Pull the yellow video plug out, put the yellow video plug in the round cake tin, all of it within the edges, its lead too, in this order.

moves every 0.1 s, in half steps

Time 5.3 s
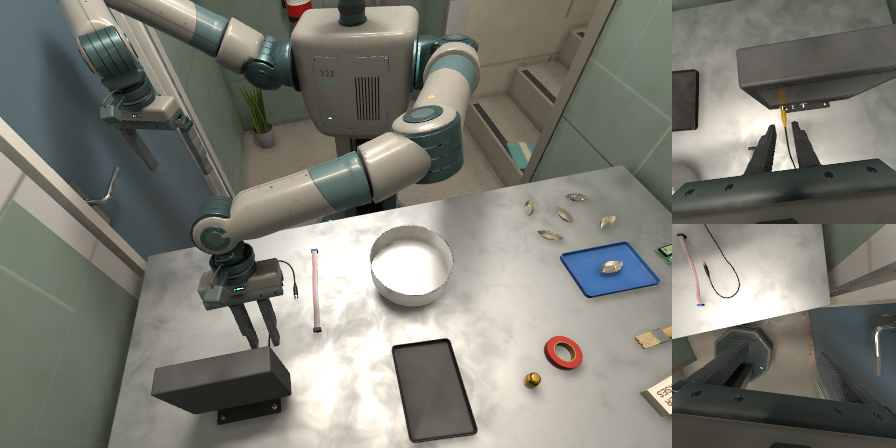C552 R397631399500600500402500520128e359548473 L451663306506594466401500484029e527592357

L505544470499500502495
L504536480
L503528488
L504516495
hold
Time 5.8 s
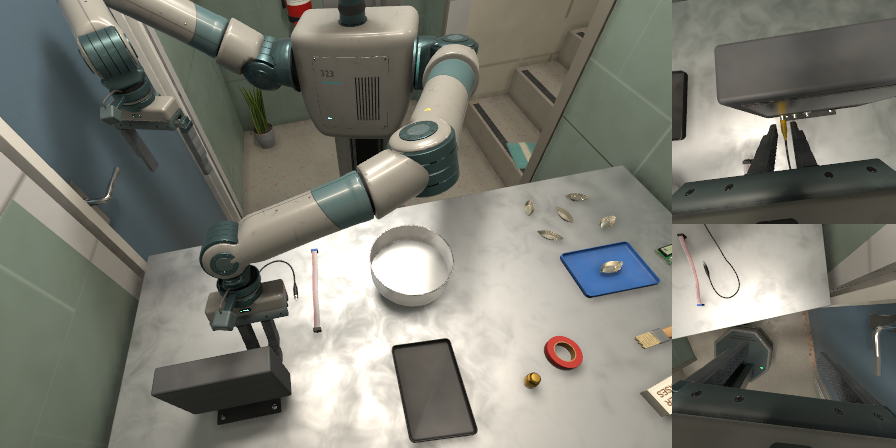C552 R397631399500600500402500520128e359548473 L451671301505594467401500484024e526597356

hold
hold
hold
L501498502500500500476
hold
hold
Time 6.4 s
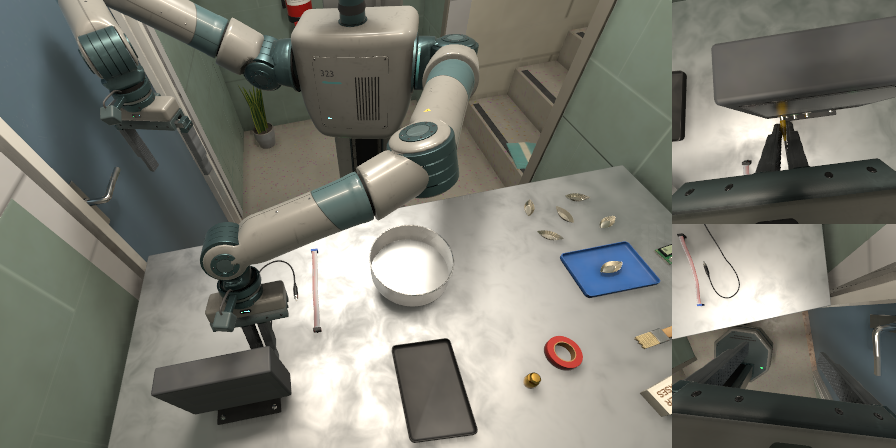C552 R397631399500600500402500520128e359548473 L451671301505594466401500484010e526597356

hold
L503498505
L502498513
L500498521
L499498531
L498498541
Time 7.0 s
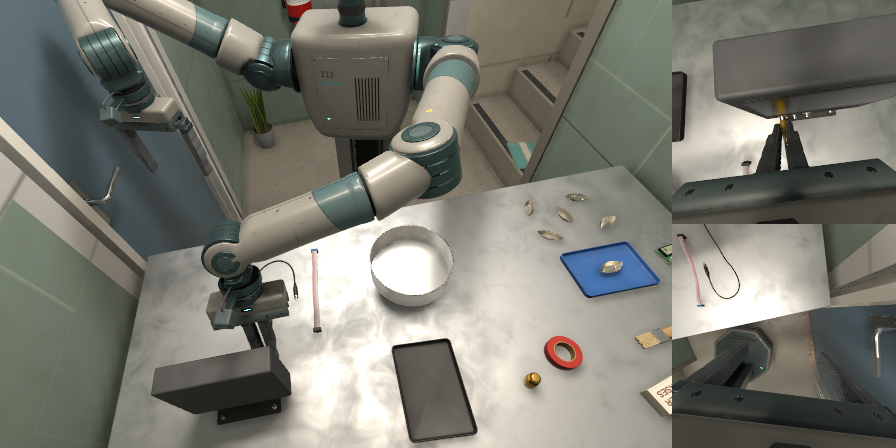C552 R398631398500600500402500520128e359548473 L451671301505593464401499484010e527597356

L497498551
L496496549
L499496525
hold
hold
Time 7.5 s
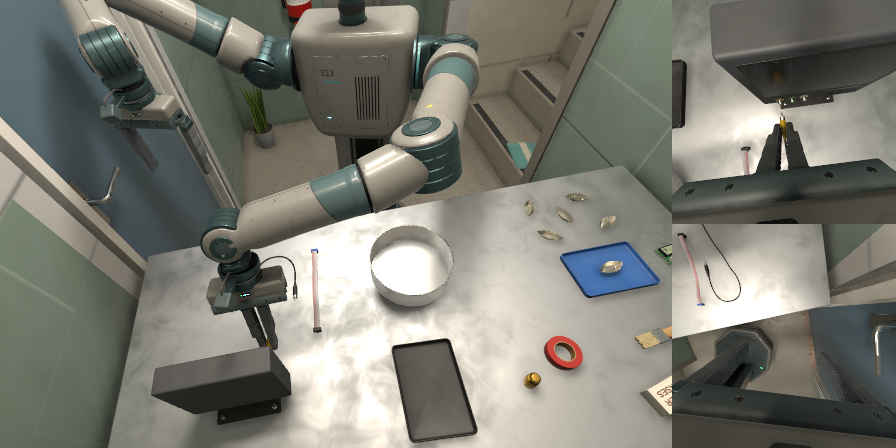C552 R397631399500600500402500520128e359548474 L450671308505594466401500484010e527596356

L504500499
hold
L503492503
L502482507
L500466513
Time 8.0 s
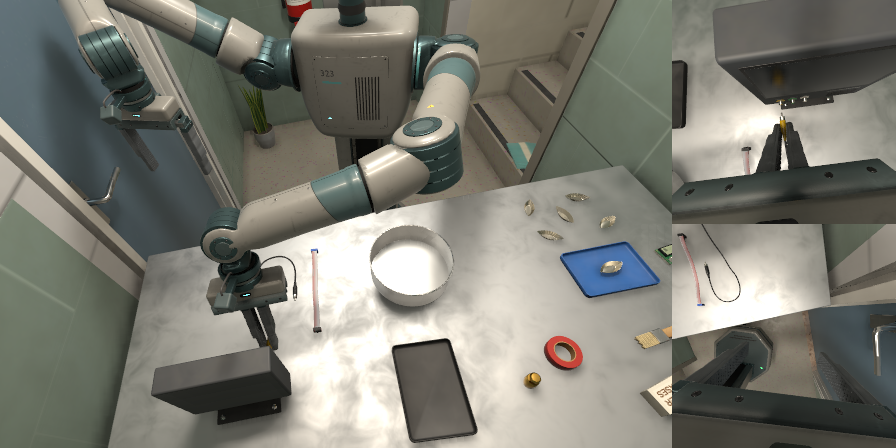C552 R398631399500600500402500520128e359548473 L450670308505594466401500484010e527595356

L500438523
L499410531500502500500
L496382536500504500500
L496368536501508498500
L495360532501510498500
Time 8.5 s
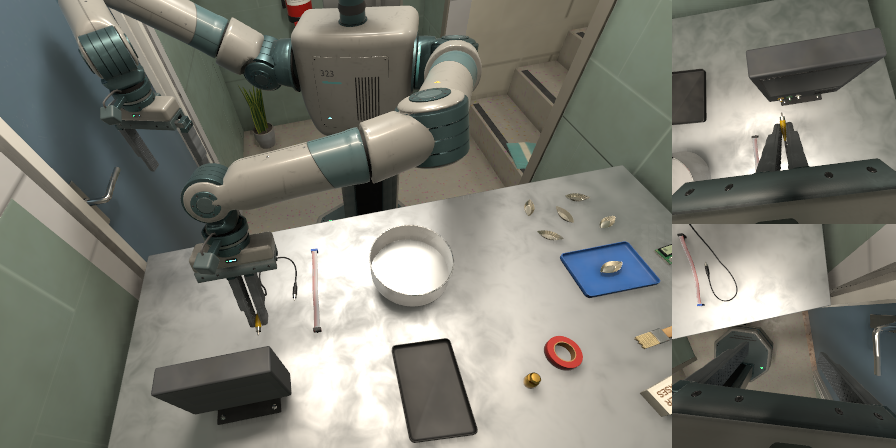C552 R398631399500600500402500520128e359548473 L449649314504594466401500487010e529584358

L496358528500512500500
L496358528500512500500
L496358526500514500500
L496356526500514500500
L496356526500514500500
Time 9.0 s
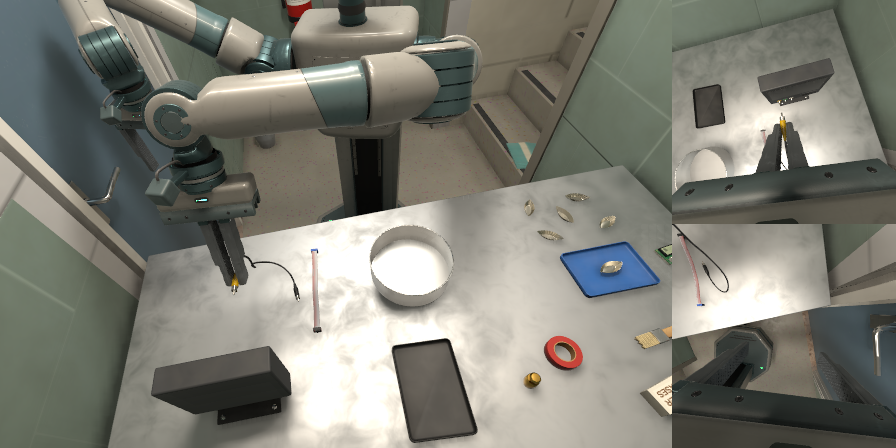C552 R398631399500600500402500520128e359548473 L447620320501594466400500496010e528569364

L496356528500512500500
L496358526498512499500
L496358528500514500500
L496358526498514499500
L502358528500514500500
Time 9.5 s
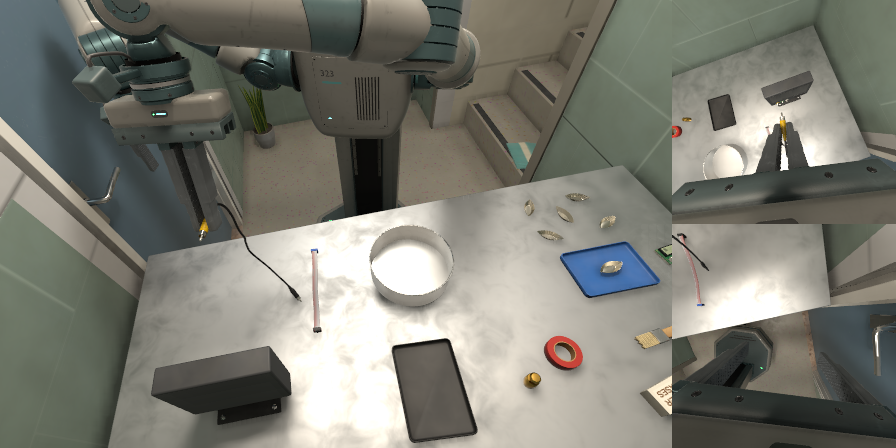C552 R398631399500600500402500520128e359548473 L446590325498594466400500506010e524556374

L514360529498514499500
L539370530500516500500
L568384531500516500500
L600412527500516500500e593444511
L622440525500516500500e630450499
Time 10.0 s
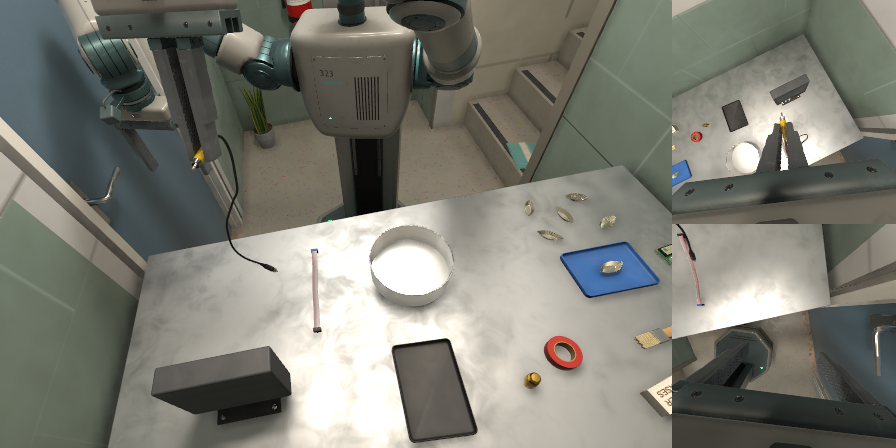C552 R397631399500600500402500520128e359548473 L457566331494594466402500517010e528544382

L637468524500516500500e653460489
L641484523502514501500e660470495
L643492523502514501500e657482498
L641496523502512499500e648494500
L636498521502512499500e634506498
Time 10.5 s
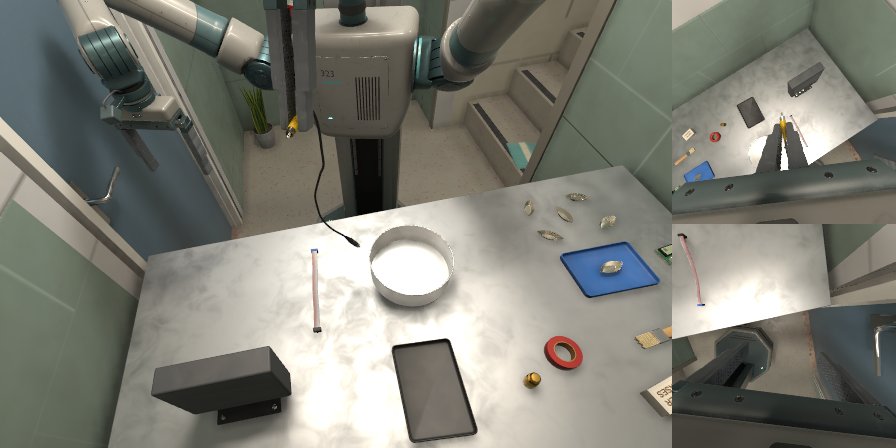C552 R398631399500600500402500520128e359548473 L486563335490594466404500528010e562537381

L626498518502510499500e619512500
L610498516502510499500
L595498516502508499500
L578496512500508500500
L564496510500506500500e556504514
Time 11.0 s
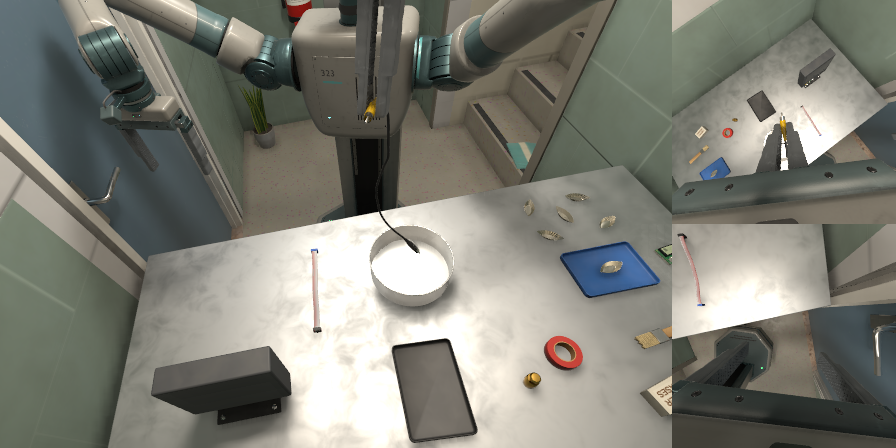C552 R398631399500600500402500520128e359548473 L506563338488594467406500534010e584540382

L546498507e541496518
L532498505e525490520
L517498505e513494512
L510498503
hold
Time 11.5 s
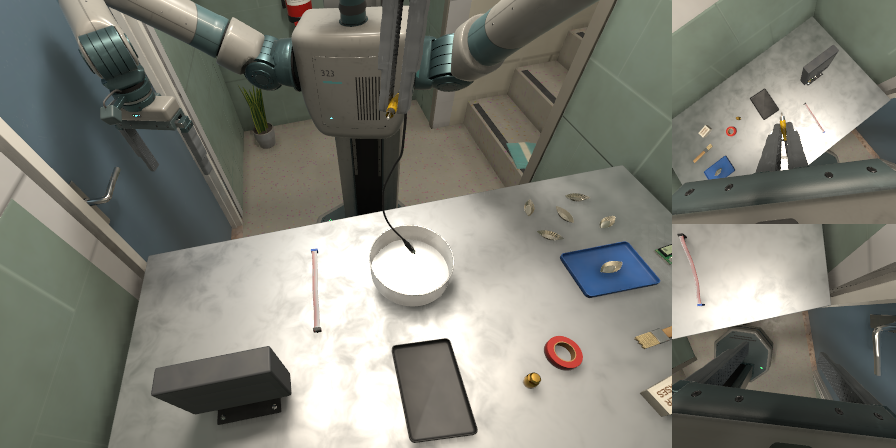C552 R398631399500600500402500520128e359548473 L511563339488594468406500535010e590539386

hold
hold
hold
hold
hold
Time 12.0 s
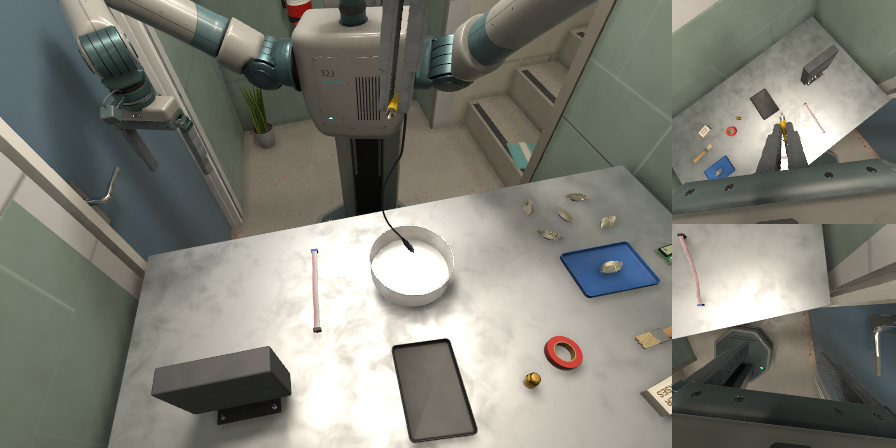C552 R398631399500600500402500520128e359548473 L511563339488594468406500535010e590539386

L510510501
L520524497
L539550495499494502500
L557570492498488501500
L571588492495478503500e579542500
